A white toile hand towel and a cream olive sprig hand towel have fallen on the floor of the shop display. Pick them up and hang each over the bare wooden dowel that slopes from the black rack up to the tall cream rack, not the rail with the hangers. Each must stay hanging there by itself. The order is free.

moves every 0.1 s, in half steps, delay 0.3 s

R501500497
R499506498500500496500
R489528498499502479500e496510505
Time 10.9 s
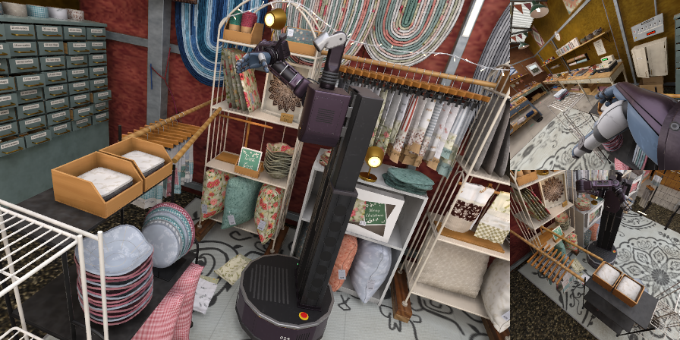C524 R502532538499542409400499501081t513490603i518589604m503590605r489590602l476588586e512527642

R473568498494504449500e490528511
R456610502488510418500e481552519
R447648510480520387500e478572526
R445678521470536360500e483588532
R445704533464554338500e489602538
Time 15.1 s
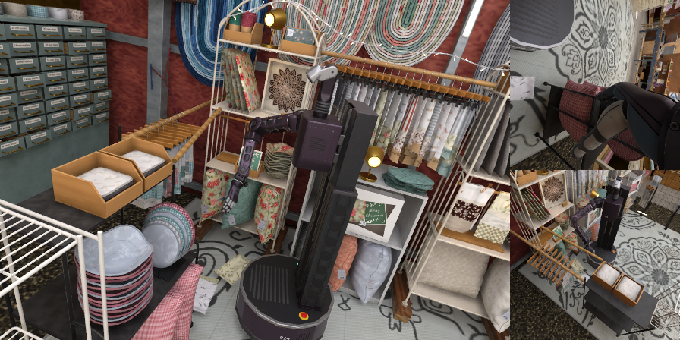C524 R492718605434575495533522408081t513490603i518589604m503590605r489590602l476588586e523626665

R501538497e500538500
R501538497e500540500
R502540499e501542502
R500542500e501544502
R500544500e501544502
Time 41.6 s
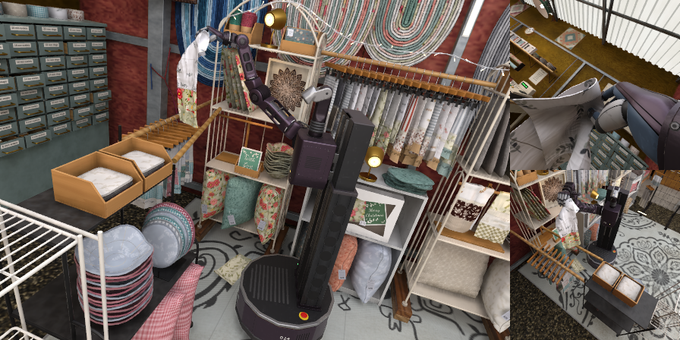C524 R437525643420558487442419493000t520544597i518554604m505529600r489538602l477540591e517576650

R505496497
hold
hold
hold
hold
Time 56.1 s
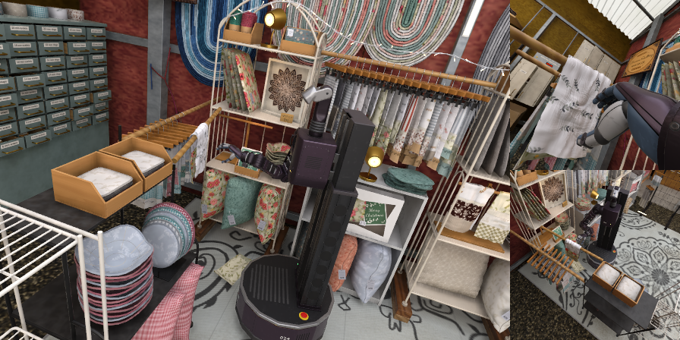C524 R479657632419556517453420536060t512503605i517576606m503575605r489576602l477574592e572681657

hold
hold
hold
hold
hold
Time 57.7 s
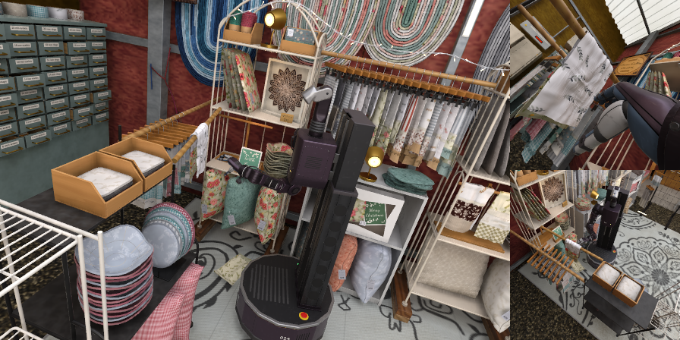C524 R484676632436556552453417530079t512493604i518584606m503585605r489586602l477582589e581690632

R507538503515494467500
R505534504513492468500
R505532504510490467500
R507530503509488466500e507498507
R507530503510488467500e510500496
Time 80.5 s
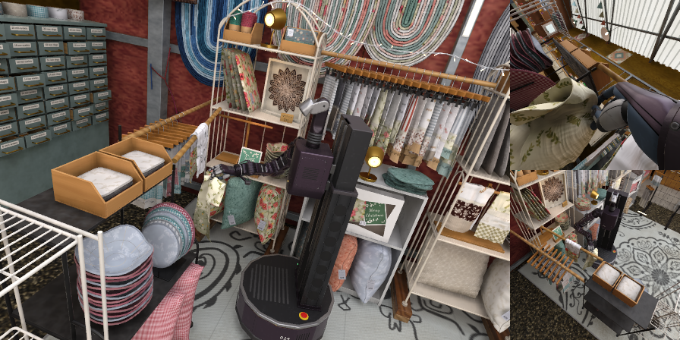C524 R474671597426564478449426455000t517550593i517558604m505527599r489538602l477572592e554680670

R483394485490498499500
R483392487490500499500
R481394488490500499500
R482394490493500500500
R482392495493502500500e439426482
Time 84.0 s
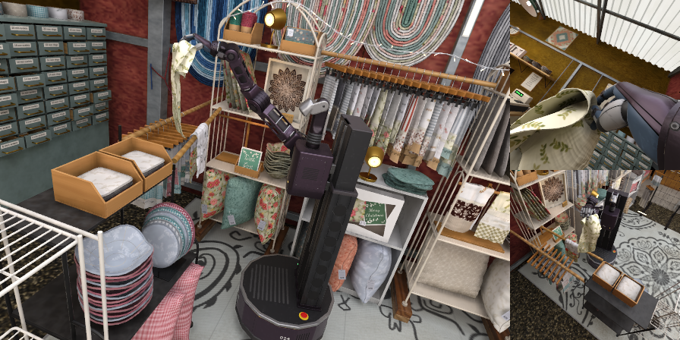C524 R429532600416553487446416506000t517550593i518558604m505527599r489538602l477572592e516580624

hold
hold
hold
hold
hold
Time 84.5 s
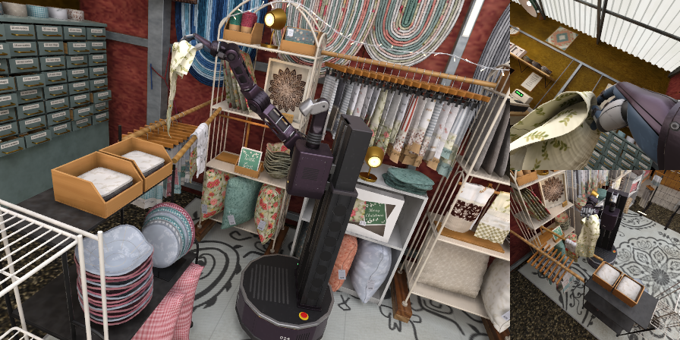C524 R429532600416553487446416506000t517550593i518558604m505527599r489538602l477572592e516580624

R502498496
hold
hold
hold
hold
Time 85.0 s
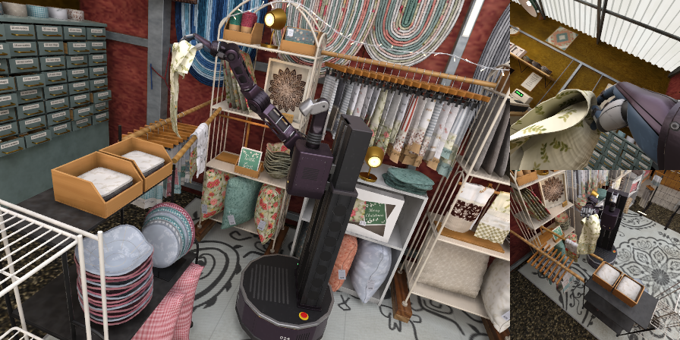C524 R429532600416553487446416506000t517550593i518558604m505527599r489538602l477572592e516580624

hold
hold
hold
hold
hold
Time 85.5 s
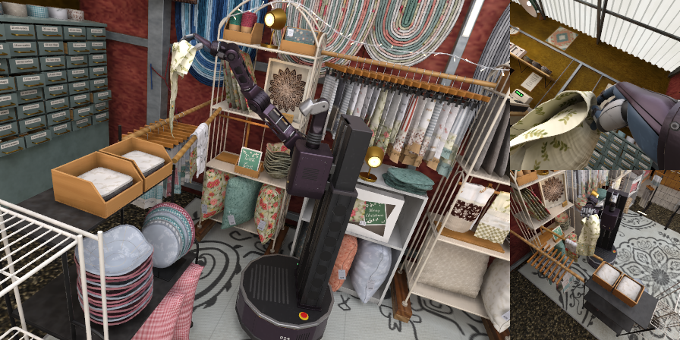C524 R429532599416553487446416506000t517550593i518558604m505527599r489538602l477572592e516579624

hold
hold
hold
hold
hold
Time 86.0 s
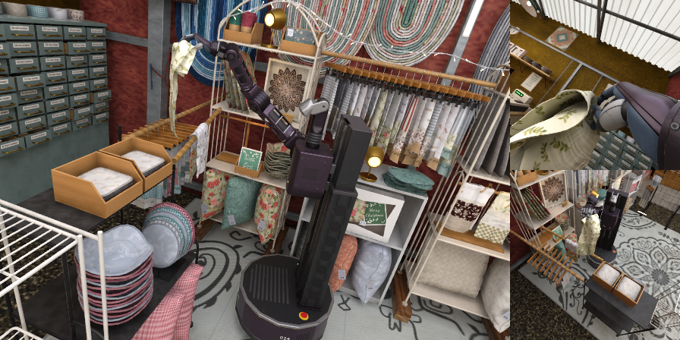C524 R429532599416553487446416506000t517550593i518558604m505527599r489538602l477572592e516579624

hold
hold
hold
hold
hold
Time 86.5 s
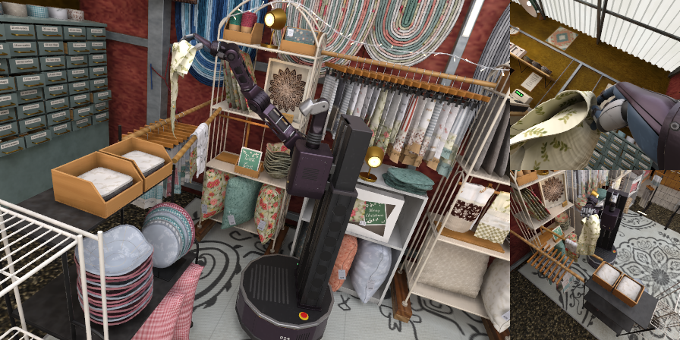C524 R429532599416553487446416506000t517550593i518558604m505527599r489538602l477572592e516579624

hold
hold
hold
hold
hold
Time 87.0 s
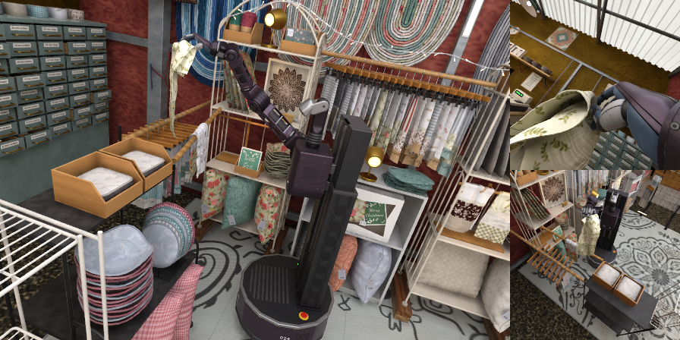C524 R429532599416553487446416506000t517550593i518558604m505527599r489538602l477572592e516579624

hold
hold
hold
hold
hold
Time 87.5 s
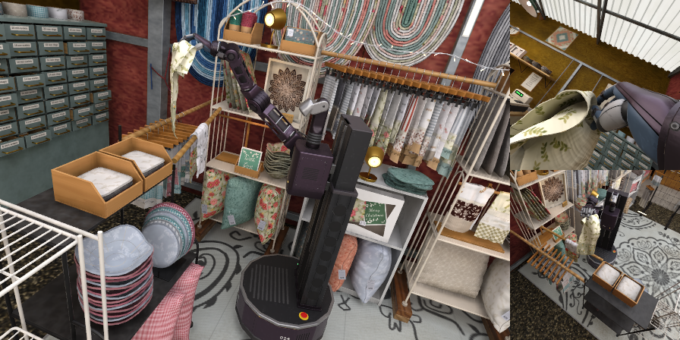C524 R429532599416553487446416506000t517550593i518558604m505527599r489538602l477572592e516579624

hold
hold
hold
R507518496499502498500
R511542495498504497500
R517568496496504498500e474556567
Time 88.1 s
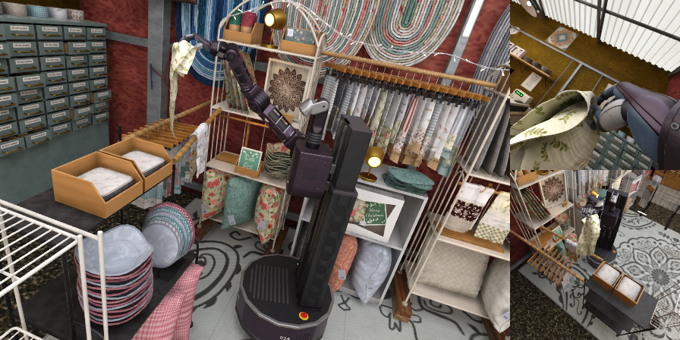C524 R429532599416553487446416506000t517550593i518558604m505527599r489538602l477572592e516579624

R521584496496504498500
R527596494497502495500
R531600492
R531602492500498496500
R531600492501496494500
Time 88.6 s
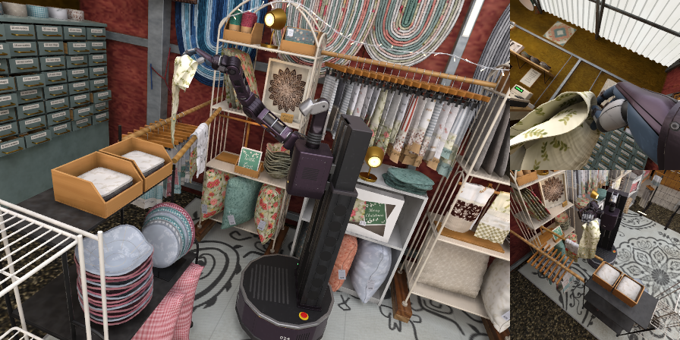C524 R433551599417555489444418510000t517550593i518558604m505527599r489538602l477572592e510595640

R533600493504492495500e502558548
R535598492507488496500
R538598492507486496500
R535596492505486497500
R535598492505486497500
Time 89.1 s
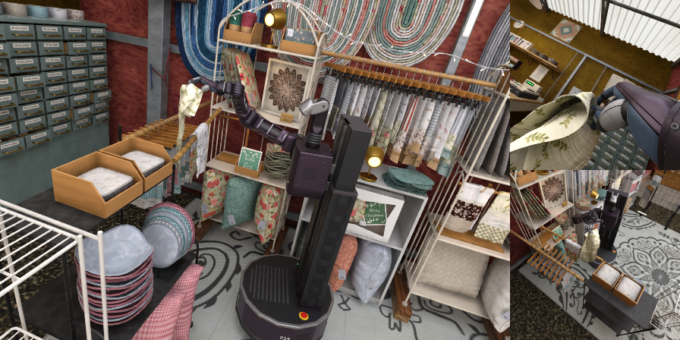C524 R441575597419557486442419507000t517550593i518558604m505527599r489538602l477572592e509609651

R537600491505488497500e520556539
R538598492505492497500
R538598492505494497500
R535598492503496498500
R532596491
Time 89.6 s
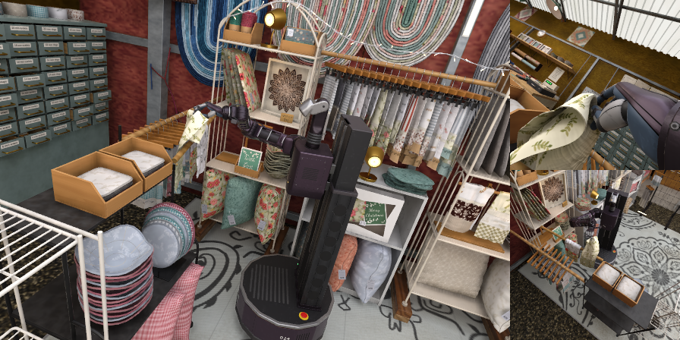C524 R451603595422559480440420496000t517550593i517558604m505527599r489538602l477572592e513627662

R531594492502498499500e525558513
R525590494e526552512
R514578496502500499500e523544509
R505568497
R501552497
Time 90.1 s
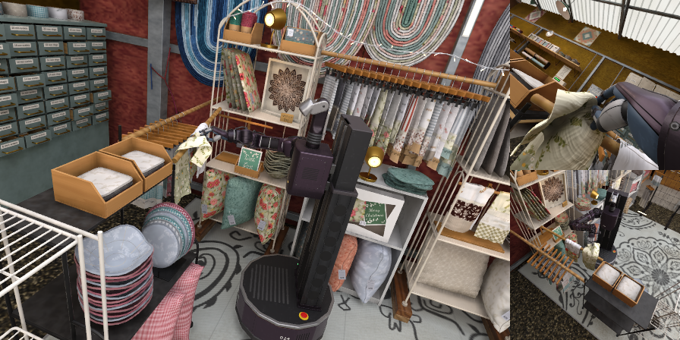C524 R460631593423561478439421493000t517550593i517558604m505527599r489538602l477572592e520646668

R497540499
R499522498
R501508497
hold
hold
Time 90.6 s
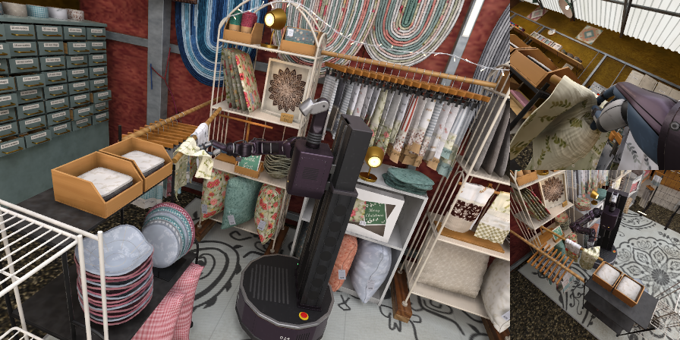C524 R460644594424561479439421492000t517550593i517558604m505527599r489538602l477572592e524654668

hold
hold
R500498500
hold
R499498498
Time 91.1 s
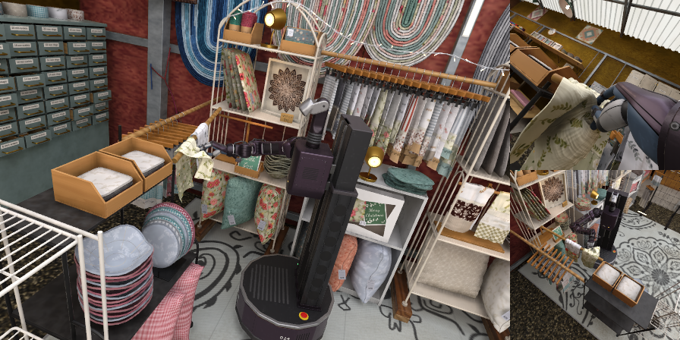C524 R460645593424561479439421492000t517550593i517558604m505527599r489538602l477572592e524654668

hold
hold
hold
hold
hold
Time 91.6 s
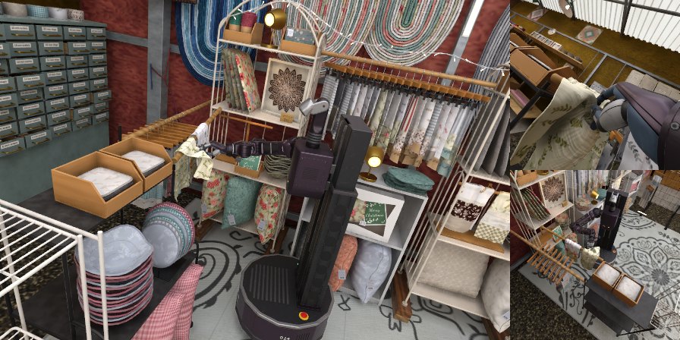C524 R460644594424561479439421492000t517550593i517558604m505527599r489538602l477572592e524654668

hold
hold
hold
hold
hold
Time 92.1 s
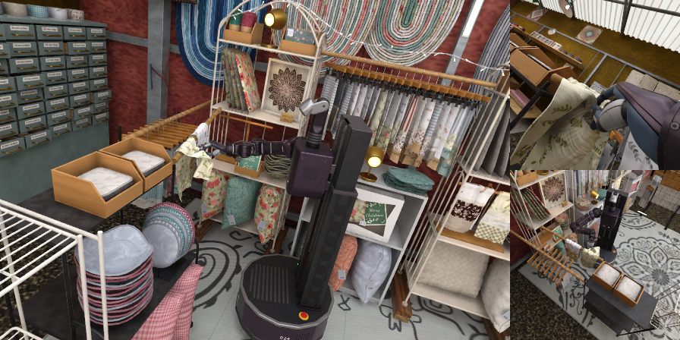C524 R460644594424561479439421492000t517550593i517558604m505527599r489538602l477572592e524654668

hold
hold
hold
hold
hold
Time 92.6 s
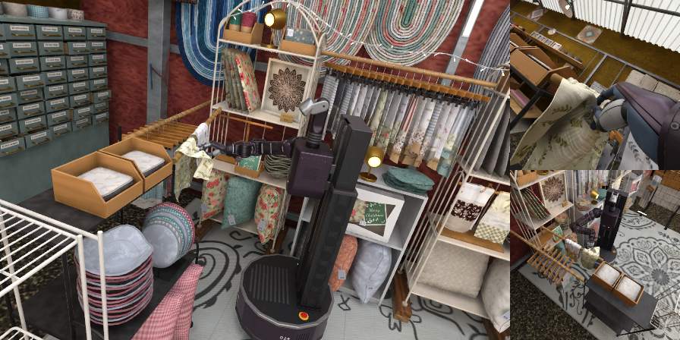C524 R460644594424561479439421492000t517550593i517558604m505527599r489538602l477572592e524654668

hold
hold
hold
hold
hold
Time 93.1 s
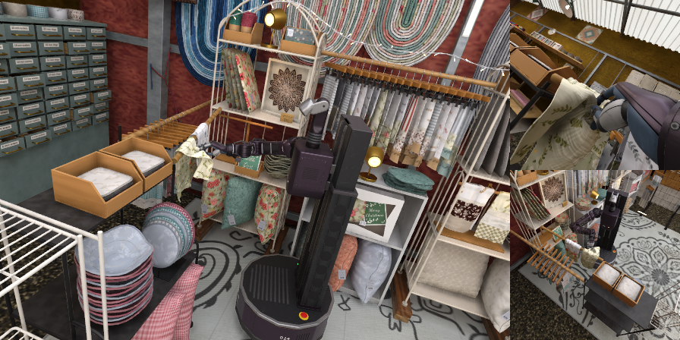C524 R460644594424561479439421492000t517550593i517558604m505527599r489538602l477572592e524654668

hold
hold
hold
hold
hold
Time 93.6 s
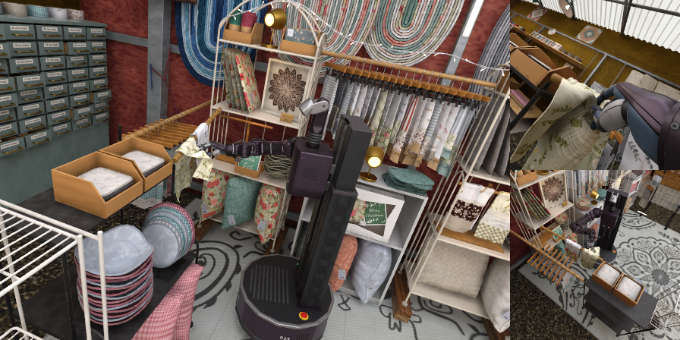C524 R460644594424561479439421492000t517550593i517558604m505527599r489538602l477572592e524654668

hold
hold
hold
hold
hold
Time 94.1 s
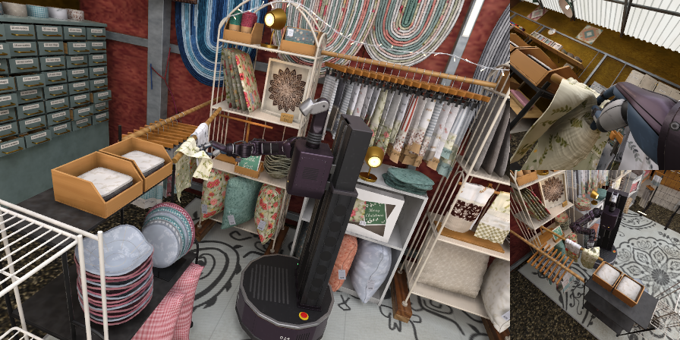C524 R460644594424561479439421492000t517550593i517558604m505527599r489538602l477572592e524654668

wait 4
Rt499505497i500484495m500502501r500502500
Rt497490506i500495499m498517506r498514502l500502500
Rt496465511i500510501m498533508r499528502l500504499
Rt495454511i500518501m499544505r500532500l500504499
Rt497461505i500520501r499523499l501503499
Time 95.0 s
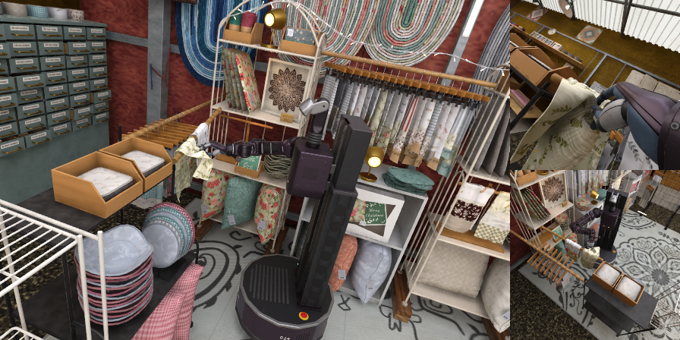C524 R460644594424561479439421492000t517549594i518558604m504532601r489542603l477573592e524654668

Rt499480500m501521497r501509498
Ri500505499m501512497r501505498
Rt500499500i499502499m501508498
R508502497i499500499m501505499
R519512493501498502500m501502500
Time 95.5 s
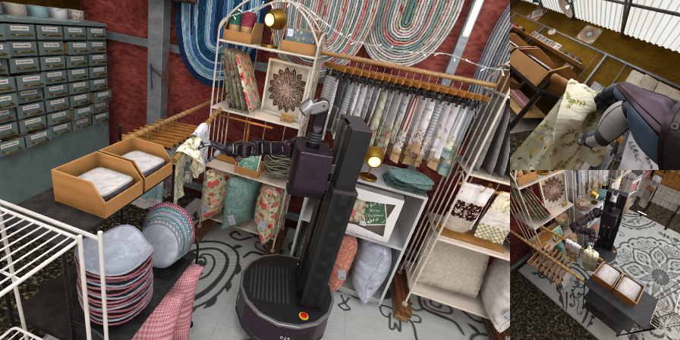C524 R460644594424561479439421492061t512503604i518578605m503576605r489573603l477577591e524654668

R532524487i499497500m501500500
R540532481m500499501
R542532480500498500500i500496501m500498501e508524495
R537526484m500497501
R525518491i500497501
